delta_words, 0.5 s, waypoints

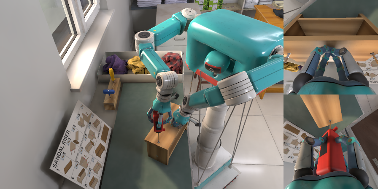R 25 748 626, -17 97 -15, -7 -17 -98, 36, tips 0 -23 122, 23 0 121, 0 26 122, -26 0 122. L 114 897 723, -30 94 18, 20 25 -95, 0, tips 0 3 122, 6 0 122, 0 -4 123, -6 0 123. Base. Camera 1090, -5 68 73, 100 7 0

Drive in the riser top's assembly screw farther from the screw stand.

R left 1 down 11 cw 2 close 15t500534478i458502466m498455465r544502466 L right 1 down 6 tipaway 0t500469472i459500455m500541452r542500452 B500500500
